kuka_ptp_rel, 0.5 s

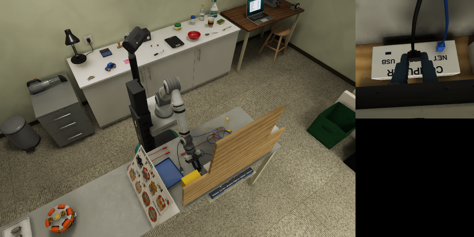R joints 99 28 120 -23 -15 16, -18 -608 97, -2 -73 -69, 100 -2 0, 20. Torso joints 420. Base. Camera -477 -1093 1481, 33 53 -78, 85 -53 -1

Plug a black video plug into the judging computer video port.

PTP_REL {A1 0.24, A2 0.70, A3 -0.05, A4 -0.17, A5 -1.08, A6 0.13}
GRIP(0.0)
